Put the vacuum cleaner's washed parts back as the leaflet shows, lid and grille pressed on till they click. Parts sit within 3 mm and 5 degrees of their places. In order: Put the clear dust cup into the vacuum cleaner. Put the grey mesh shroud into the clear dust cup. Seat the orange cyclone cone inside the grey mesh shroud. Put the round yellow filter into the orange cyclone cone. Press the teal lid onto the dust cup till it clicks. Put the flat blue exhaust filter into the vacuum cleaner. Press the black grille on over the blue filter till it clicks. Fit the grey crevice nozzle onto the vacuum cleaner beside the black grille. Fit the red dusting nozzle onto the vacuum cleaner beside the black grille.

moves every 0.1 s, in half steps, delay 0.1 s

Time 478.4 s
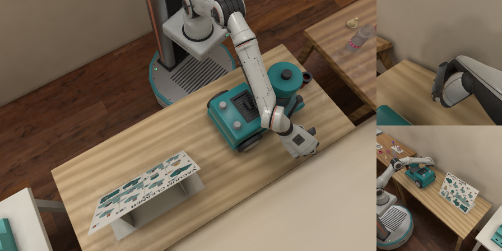C571 R617769334535589529564500423030t522539676i533590678m509590678r486559581l469559573e531682427

R454414507500528500500t502525493i498488496m499488495r500502499l500500499
R442412508500532500500t502528492i498487496m499487495
R434414508500534500500t502529491i498486496m499486495
R434420508501534502500
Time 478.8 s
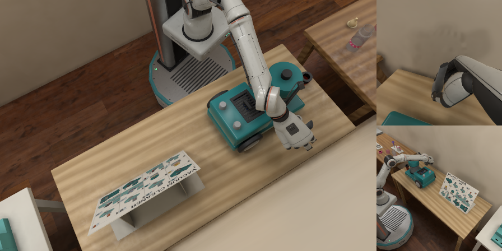C571 R607751334541589520545500411029t521540676i534589677m508590678r486561580l469559572e525668439

R434424508501536502500
R434430510501534502500
R430432509501534502500
R428436510501536504500
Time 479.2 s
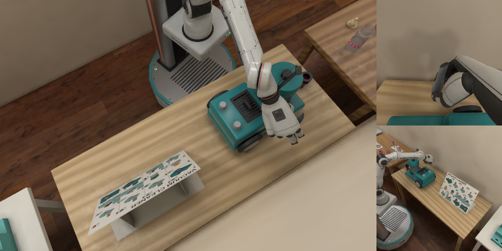C571 R592734335546589508519499402029t521540676i534589678m508590678r486561580l469559572e518657454

R425444508501536504500
R422448509501534502500
R415456509501534502500
R410464511501536504500
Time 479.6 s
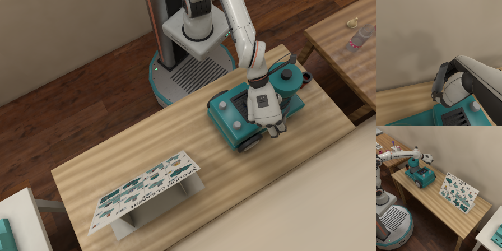C571 R573721336546588494488500401029t521540676i534589678m508590678r486561580l469559572e511650471

R403474510503536503500
R401484509502534501500
R405492508501530502500
R413498508501528504500
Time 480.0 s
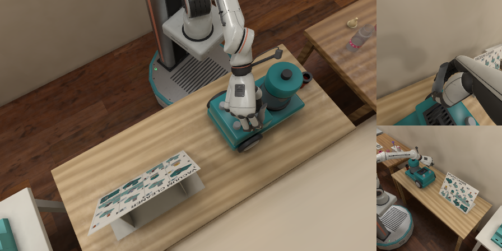C571 R554718337544588484466500406029t521540676i534589678m508590678r486561580l469559572e508648478

R429506507501522504500
R447516504501516504500
R469524502501510502500
R490526501
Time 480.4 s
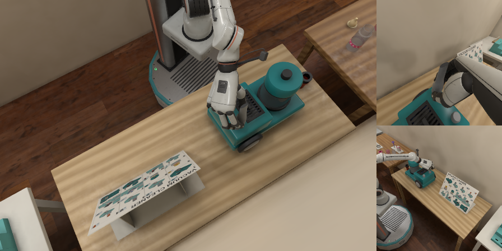C571 R540720338540589478452500412029t521540676i534589678m508590678r486561580l469559572e506647483

R500516500501502502500t501526492i497487496m500488495r500501499
Rt501520495i498490497m500491496
hold
hold
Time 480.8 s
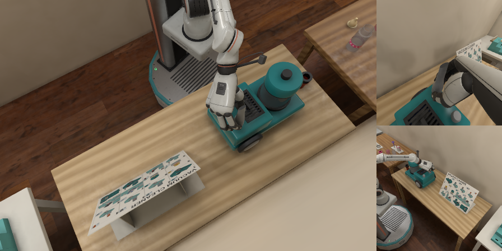C571 R540722338540589478451500413029t521539676i533590678m508590678r486561579l469559572e506648483

hold
hold
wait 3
R500500500503500503500
R499504498504500507500
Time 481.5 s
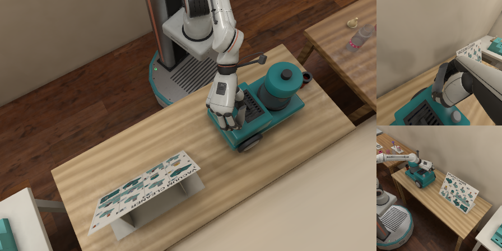C571 R540723338539590478451500413030t521539676i534589678m508590678r486561579l469559572e506648482

R499510498
R500514500501500502500
R499518502
R501520502
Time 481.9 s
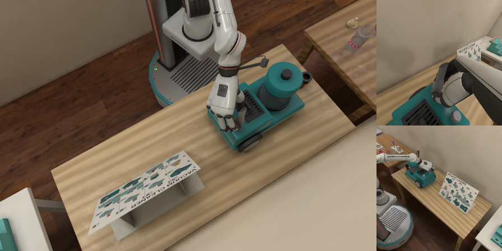C571 R540725337536591480451500413030t521539676i534589678m508590678r486561579l469559572e506648481

R499520502
R498520501
R498516501
R501514502
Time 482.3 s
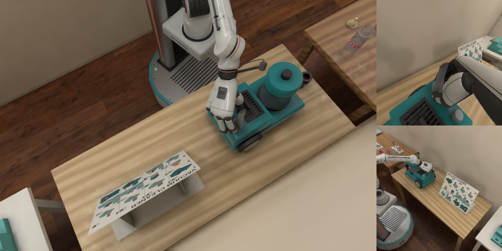C571 R540730337536591480451500413030t521539676i534589678m508590678r486561579l469559572e507648480

R501510502
R498508501
hold
hold
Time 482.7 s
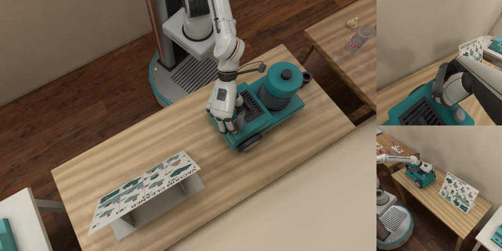C571 R540732337536591480451500413030t521539676i534589678m508590677r486561579l469559572e507648479

R501500502t500516496i499493498m500493498
Rt500505499i500497499m500498499
Rt500499500i500501500m500501500
Rt500499500i500501500
Rt500498500i500502500m500502500
Rt500498500i500502500m500502500
Rt500495500i500507500m500507500r500499502l500499502
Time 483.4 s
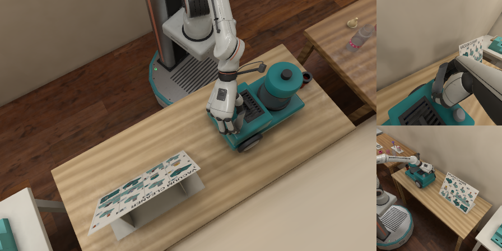C571 R540732337536591480451500413035t521536677i534592678m508592678r486561579l469559572e507648479

Ri500507500m500507500
Rt500498500r500497508l501497507
Ri500502500r500498505l501499504
R498494501i500501500r500496506l501498507
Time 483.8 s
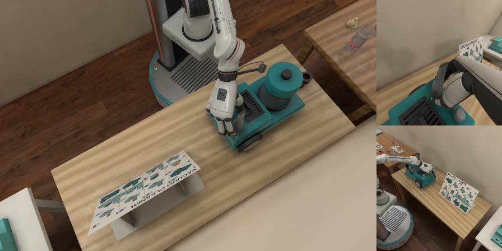C571 R540732337536591480451500413046t521532677i534599678m508600678r486559585l469557577e507648479

R499476502r500497505l501499506
R501454502l501499505
R501428502r500500503
R500414500r500501502
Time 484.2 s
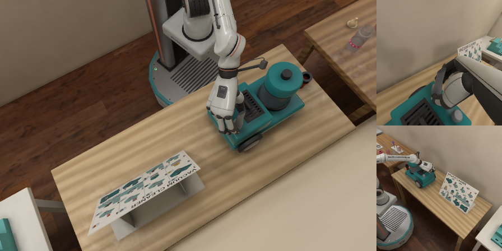C571 R540726337536591479451500413046t521533677i534600678m508600678r486555591l470555584e506648480

R501402502499504498500r500501502
R501394502499506498500t500497500i500503500m500503500r500501502
R501386502499508498500t500492500i500509500m500509500
R501390504499508498500t500490500i500511500m500511500
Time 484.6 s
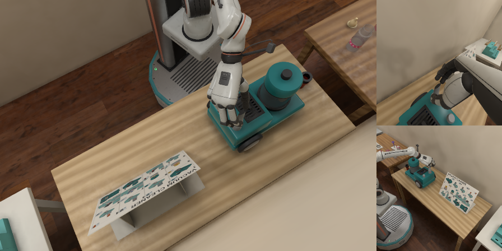C571 R540701337536590477447500415054t521529677i534604678m509604678r486557594l470555584e506647484

R511394511498508499500
R524400520498508499500
R548418537499510496500
R566438552499510496500
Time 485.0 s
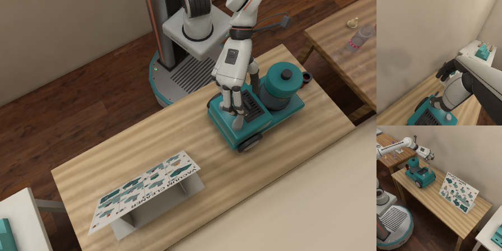C571 R544681340536589473442499419068t521523677i534611678m509612678r486557594l470555584e506647484

R577472562499510498500
R585496566499510498500
R590512569499510496500
R587520567499508496500
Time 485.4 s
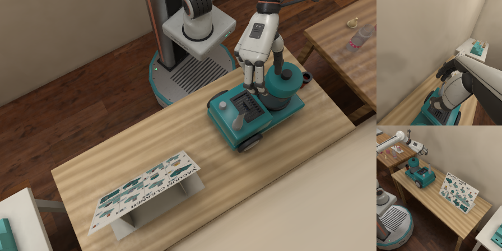C571 R561675354535588469435499424068t521522677i534611678m509612678r486557594l470555584e506647488

R588528569499508496500
R585534568499510496500
R585538566499510496500
R582542562499510498500
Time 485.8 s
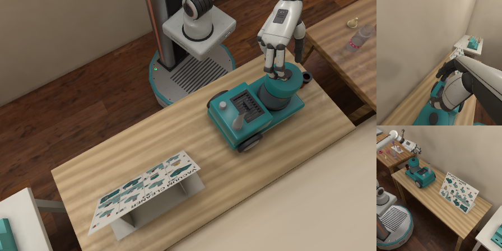C571 R579681368535586463428499430068t521522677i534611678m509612678r486557594l470555584e505647491

R582550562499510498500
R579554561499510498500
R577558560501510496500
R577562560501508496500
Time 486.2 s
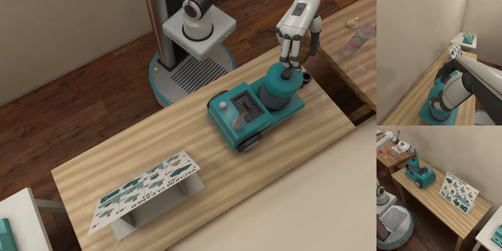C571 R597691382532585459422499437068t521522677i534611678m509612678r486557594l470555584e510647488

R574562558499508498500
R572564557499510498500
R569568554499510498500
R564576553499508498500
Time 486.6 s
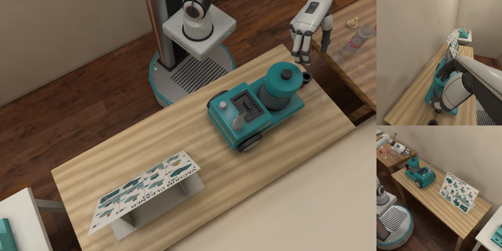C571 R615706396530584454417499445068t521522677i534611678m509612678r486557594l470555584e524650484

R557582547497508497500
R546590537497508497500
R535600530499508498500
R525604522499508498500
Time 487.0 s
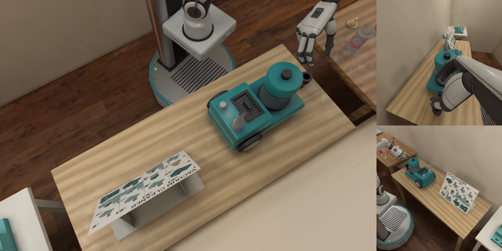C571 R624723403528582450413499450068t521522677i534611678m509612678r486557594l470555584e534653483

R514600513499506498500
R505590505499506498500
R499572502
R497564503501504498500
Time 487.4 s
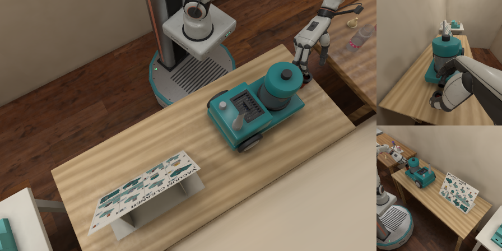C571 R628746406526581447411499455068t521522677i534611678m509612678r486557594l470555584e546658481

R496546501
R498528499
R496514499
R498504501
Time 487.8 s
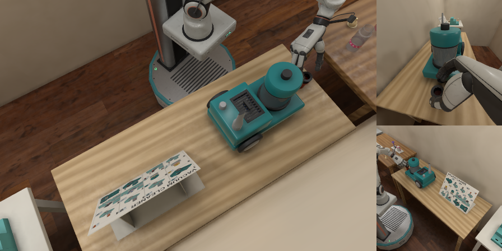C571 R628754406526581447410500456068t521522677i534611678m509612678r486557594l470555584e548660481

R498498501500500500500
hold
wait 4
R496496499
hold
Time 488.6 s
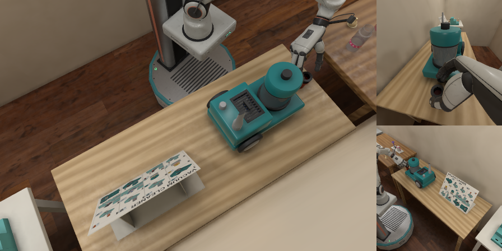C571 R628754406526581447410500456068t521522677i534611678m509612678r486557594l470555584e548660481

hold
hold
R498514501
R498530499
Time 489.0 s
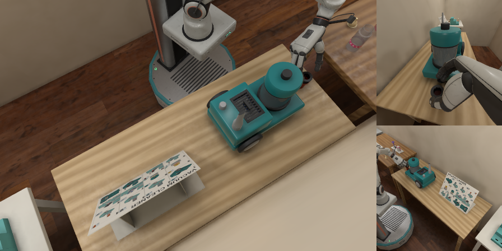C571 R627754406526581447410500456068t521522677i534611678m509612678r486557594l470555584e548660481

R498538499
R498534501
R498528501
R498520499
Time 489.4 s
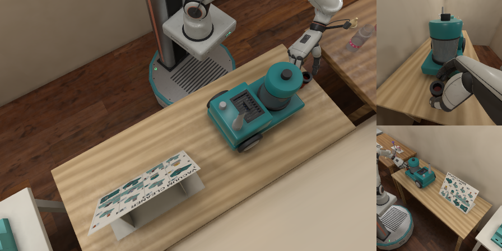C571 R627762406525581447410500457068t521522677i534611678m509612678r486557594l470555584e551662480

R498510499
hold
R498498501
Rt501507500i500495500m500495500
hold
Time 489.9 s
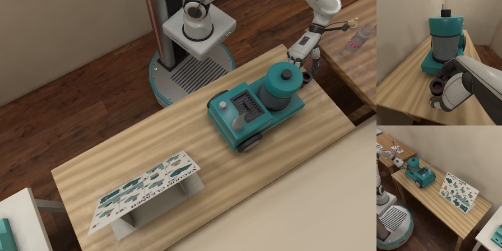C571 R628764405526581447410500456068t521522677i534611678m509612678r486557594l470555584e553663479

Rt500506500i500495500m500495500
Rt500504500i500495500m500495500
Rt500503500i500495500m500495500
Rt500503500i500495500m500495500
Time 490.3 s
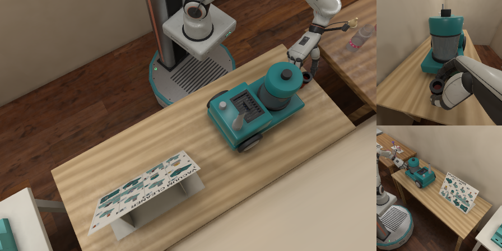C571 R628765405526581447410500456052t521530677i534604678m508604678r486557594l470555584e553663479

Rt500504500i500495500m501495500
Rt500499500i500496500m501500500
Ri500496500m500501500
Rt500501500i499500500m500499500
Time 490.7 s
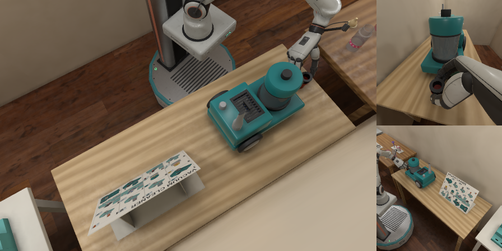C571 R628765405526581447410500456048t522531677i534599678m509601678r486557594l470555584e553663479

Rt501512498i499497499m500494498r500501498l500500499
Rt501521496i499493498m500490497r500500496l501501496
Rt502526493i499489497m499488496r500500496
Rt501525494r500500496l501501496
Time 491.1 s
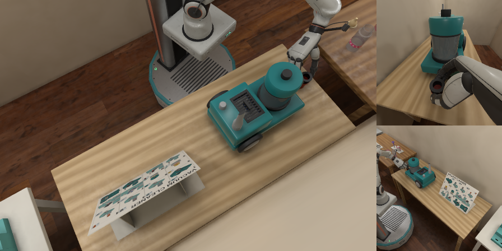C571 R628765405526581447410500456045t522533677i533598678m509600678r486557592l470556582e553663479

Ri499488497m499487496r499500496l501501497
Rr499500496l500501497
Rr500501496l500501497
Rr500501496l500501497
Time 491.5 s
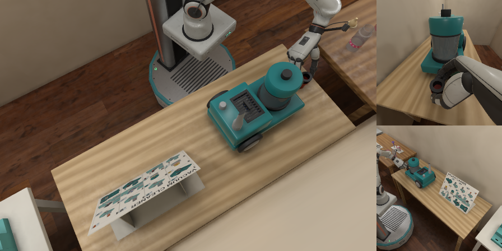C571 R628765405526581447410500456044t522534676i534597677m509600678r486557586l470557578e553663479

hold
R496486501r500501497l500501497
R496466501
R498442501500502500500r499502498l500501498
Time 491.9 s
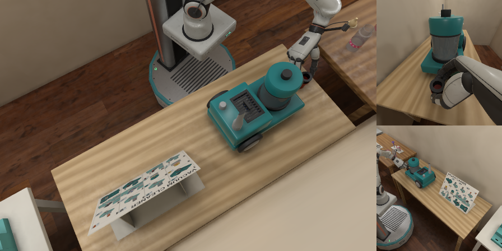C571 R627764406526581447410500456044t521534676i534597677m509600678r486558582l469559574e552662480

R500424500
R498410501500504500500
R498398499500506500500r500502499
R499396498500506500500
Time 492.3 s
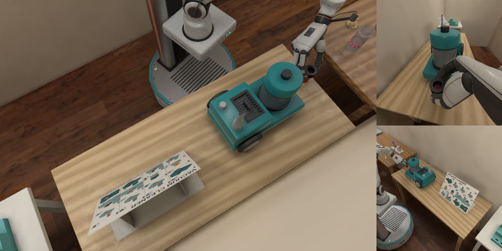C571 R627748406525581447409500458044t521534676i534597677m509600678r485560580l469560572e547659481

R499394498500506500500
R498394499498506501500
R495392497498506499500
R486394494498506499500
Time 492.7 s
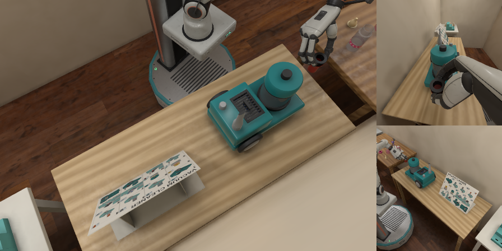C571 R627722406522581446407500462044t521534676i534597677m509600678r486561580l469560572e543657482

R474400489498506501500
R462404482500506500500
R447410475500508500500
R433424469498508501500
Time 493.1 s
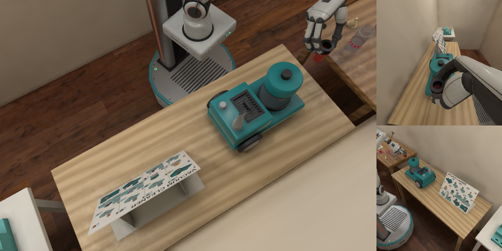C571 R622703403520581446406500466044t521534676i534597677m509600678r486561580l469560572e539655482

R421436464498508501500
R417446461498508501500
R412454460498508501500
R408460461498508501500
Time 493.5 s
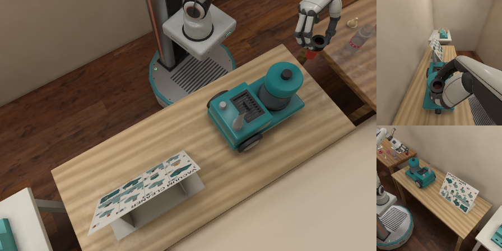C571 R604687395517581444404500471044t521534676i534597677m509600678r486561580l469560572e527651482

R405466458498508501500
R403476458499508502500
R405488458501508502500
R403500456500508500500
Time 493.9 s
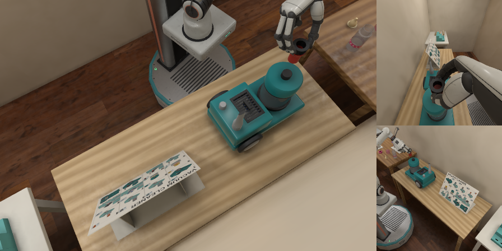C571 R586681387515581443403500475044t521534676i534597677m509600678r486561580l469560572e518649484

R403512456498508501500
R406526460499508502500
R410538461499508502500
R413546462499508502500
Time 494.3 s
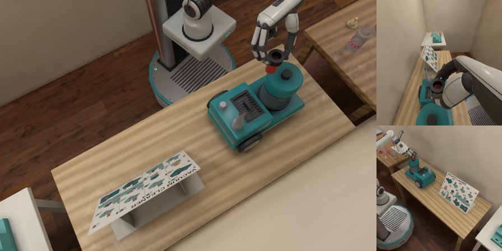C571 R566684377512581443402501480044t521534676i534597677m509600678r486561580l469560572e509647488

R415550463501508502500
R415554463500508500500
R417554463498508501500
R422552466499506502500
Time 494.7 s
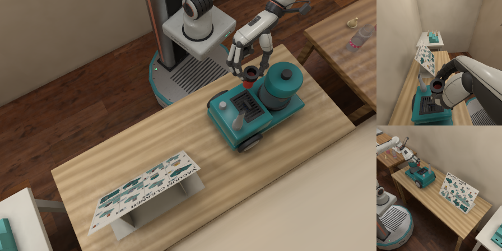C571 R545696367509581442401501485044t521534676i534597677m509600678r486561580l469560572e504647493

R427552468501506502500
R439548473
R453544480498504501500
R472538489498504501500
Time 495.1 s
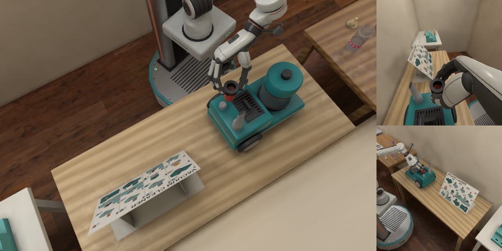C571 R531706361507581442401500488044t521534676i534597677m509600678r486561580l469560572e503647493

R489534497
R498524499501502502500
R500512500
hold
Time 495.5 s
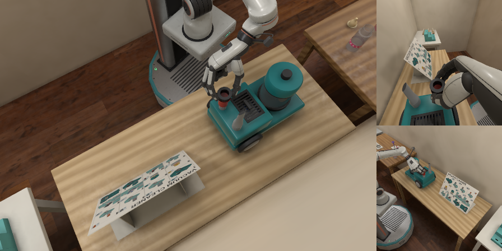C571 R527713360506581442401500490044t521534676i534597677m509600678r486561580l469560572e504647493

hold
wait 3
R501500502
hold
hold
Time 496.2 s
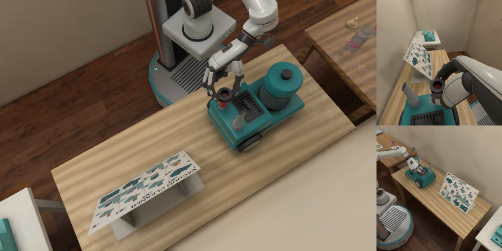C571 R528713360506581442401500490044t521534676i534597677m509600678r486561580l469560572e504647492

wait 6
R502502499502500499500
R501504498504500501500
R499510498
R500516500
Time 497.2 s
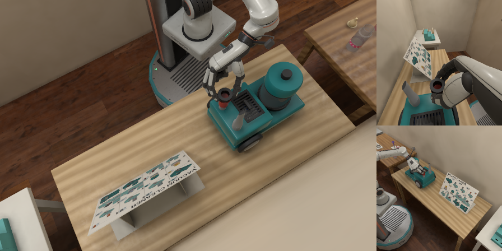C571 R528714359505582443401499490044t521534676i534597677m509600678r486561580l469560572e505647491

R501522502
R501522502
R498522501
R498518501
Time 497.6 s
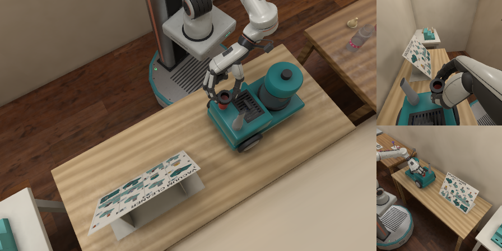C571 R528718359505582443401500490044t521534676i534597677m509600678r486561580l469560572e505647490

R498514501
R500510500
R500506500
hold
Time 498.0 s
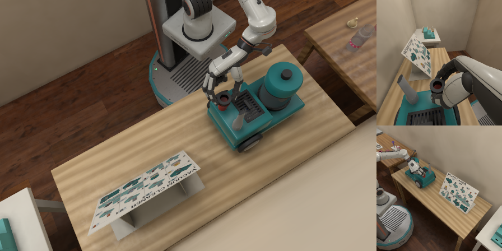C571 R528722359505582443401499490044t521534676i534597677m509600678r486561580l469560572e505647489

hold
Rt500518496i499491498m500491497
Rt500506499i500497499m500497499
Rt500499500i500501500m500501500
Rt500499500i500501500m500501500
Rt500499500i500502500m500502500
Rt500498500i500502500m500502500
Rt500494500i500506500m500506500r500499502l500499502
Rt500492500i500508500m500507500r500500505
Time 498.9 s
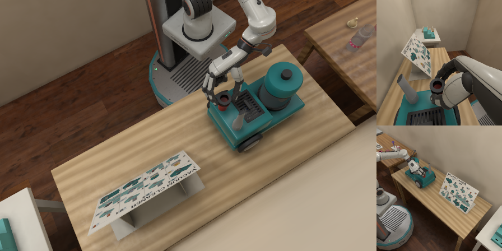C571 R528722359505582443401500490049t521531677i534600677m509603678r486561580l469560572e506647489

Rt500494500m500504500r500499506l501497507
Ri500504500r500495506l501499504
R499496502r500496506l501498507
R499480502r500499507l501499506
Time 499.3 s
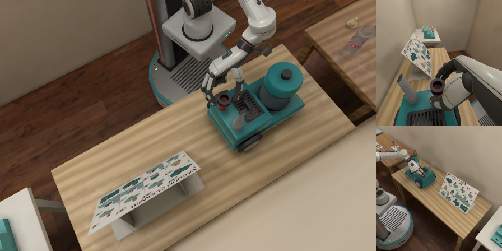C571 R528722359505582443401500490064t521524677i534608678m509609678r486558587l469557578e506647489

R500462500l501498504
R500444500l501500502
R499432504t500497500i499503500m500503500
R494424522t500492500i499509500m500509500l500500501
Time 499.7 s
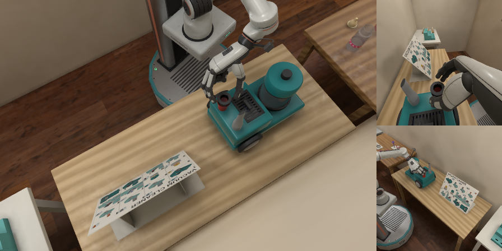C571 R528713360505582443401500490065t521523677i534609678m509609678r486557593l470555584e504647492

R489424542t500487500i500513500m500514500
R485432558t500484500i500516500m500516500
R485446566t500483500i500516500m500516500
R487458564t500483500i500516500m500516500
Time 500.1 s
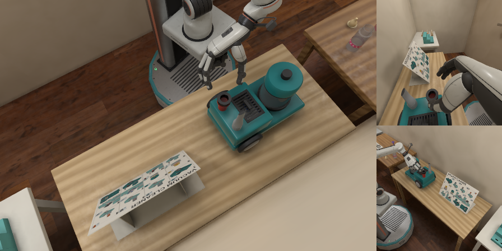C571 R526697369506582443401500490098t521507677i534627678m509626678r486557594l470555585e497648502

R488466553t500483499i500515500m500517500
R490474538t500486499i500513500m500515500
R493482527
R496490516i500503500
